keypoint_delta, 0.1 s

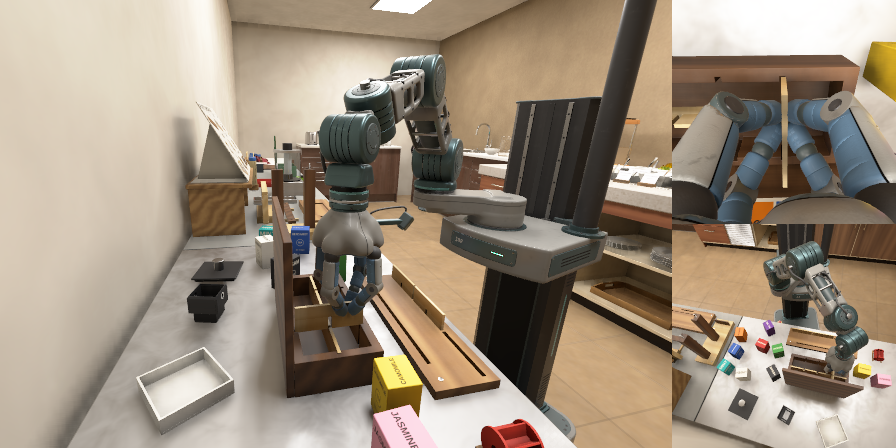R 23 274 474, 1 100 -2, -53 -2 -85, 7, tips 0 -12 157, 13 0 157, 0 14 157, -12 0 157. Camera 376, 1 28 96, 100 -2 0

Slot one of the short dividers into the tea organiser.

R500503501496500492503500505t500511494i481498489m500483491r518498490
